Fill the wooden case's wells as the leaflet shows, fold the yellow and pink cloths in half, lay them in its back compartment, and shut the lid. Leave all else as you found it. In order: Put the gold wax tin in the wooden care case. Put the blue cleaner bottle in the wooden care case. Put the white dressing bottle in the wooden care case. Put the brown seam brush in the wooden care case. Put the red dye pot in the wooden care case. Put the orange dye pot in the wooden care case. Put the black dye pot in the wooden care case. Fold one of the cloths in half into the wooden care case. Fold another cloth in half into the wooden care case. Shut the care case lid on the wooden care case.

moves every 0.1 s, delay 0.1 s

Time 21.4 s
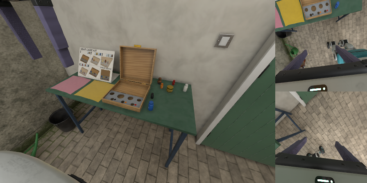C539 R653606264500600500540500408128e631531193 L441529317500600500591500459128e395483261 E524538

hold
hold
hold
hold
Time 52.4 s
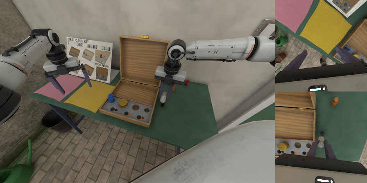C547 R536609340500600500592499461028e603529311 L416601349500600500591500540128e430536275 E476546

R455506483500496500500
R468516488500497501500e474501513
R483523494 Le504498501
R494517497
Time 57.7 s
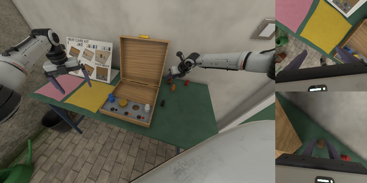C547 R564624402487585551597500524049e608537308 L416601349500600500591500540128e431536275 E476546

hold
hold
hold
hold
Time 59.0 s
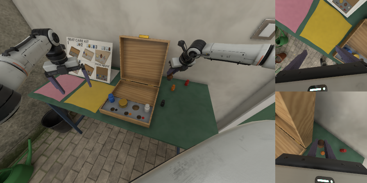C547 R557604390490584552598500519026e614533302 L416601349500600500591500540128e431536275 E476546

R472495455499505500500e501496499
R470496456499506500500e496493505
R467498457499506500500
R464501460500507500500
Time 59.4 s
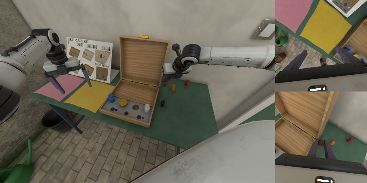C547 R545602371494585553599500511026e615532301 L416601349500600500591500540128e430536275 E476546

R462504463500509500500
R460506466499510500500 Le504498501
R459508469499511500500
R458510472500512500500e440494531
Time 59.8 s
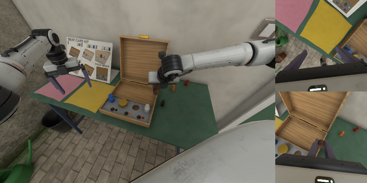C547 R527604355502585553600500497026e602529312 L416601349500600500591500540128e430537275 E476546

R456512474500513500500 Le504499501
R455512475499513500500
R457513476499513501500
R465516481500510501500
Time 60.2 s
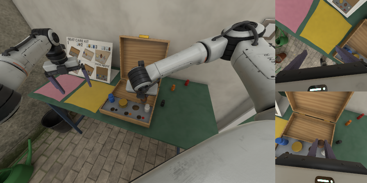C547 R508609343513585551597499477026e573528324 L416601349500600500591500540128e431536275 E476546

R474517486500507501500
R486511492500504501500
hold
R500500500
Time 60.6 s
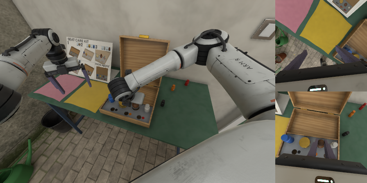C547 R499614338517585550595500468026e555533326 L416601349500600500591500540128e431536275 E476546

hold
hold
R501506502
R501513502
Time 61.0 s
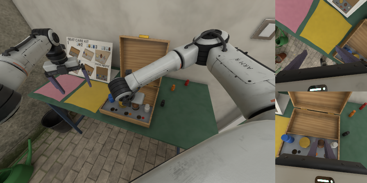C547 R499614338517585550595500468026e556534326 L416601349500600500591500540128e431536275 E476546

R501516501
R500515500
R500509500
hold
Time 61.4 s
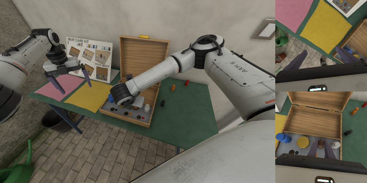C547 R499621339517585550595500468026e555537326 L416601349500600500591500540128e431536275 E476546

hold
R500500500500500500517
hold
hold
hold
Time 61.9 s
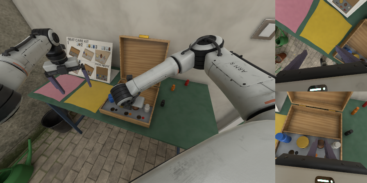C547 R499621339517585550595500468039e555537326 L416601349500600500591500540128e431536275 E476546

R500497500
R500484500
R504471502
R517472509499500500500
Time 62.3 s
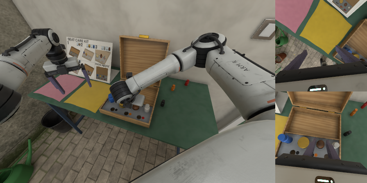C547 R499616339517585550595500468043e555536326 L416601349500600500591500540128e431536275 E476546

R532481518497500500500
R541491523496500501500
R544499524496500501500
R546502525497500501500
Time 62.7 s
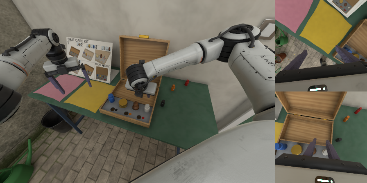C547 R514609347516587546595500468043e572530324 L416601349500600500591500540128e431536275 E476546

R546502525497500501500
R546502525497500501500
R545502525497501501500
R545502525497501501500e534501480
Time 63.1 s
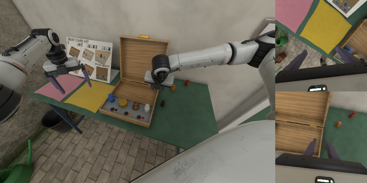C547 R534610358514590542595500468043e594531317 L416601349500600500591500540128e431536275 E476546

R545502525496500501500e530500480
R546502525496500501500
R546501526497500501500
R545502525497500501500
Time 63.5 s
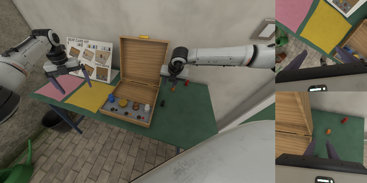C547 R555612369512592536595500468043e608533308 L416602349500600500591500540128e430537275 E476546

R545502525497500501500 Le504499501
R545502525497500500500
R545501525497500500500
R546501525497500501500
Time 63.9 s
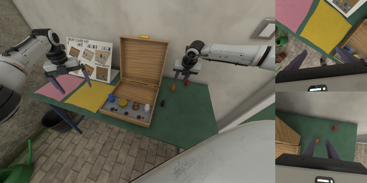C547 R575612381511594531595500468043e614534302 L416601349500600500591500540128e431536275 E476546

R545502525497500501500
R541502523497500501500e495498505
R534501519e493497507
R520499511
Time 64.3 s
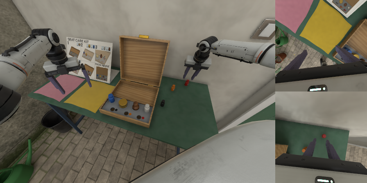C547 R594613391509596526595500468043e613535303 L416601349500600500591500540128e430536275 E476546

R506500504500500499500
hold
hold
R501511502
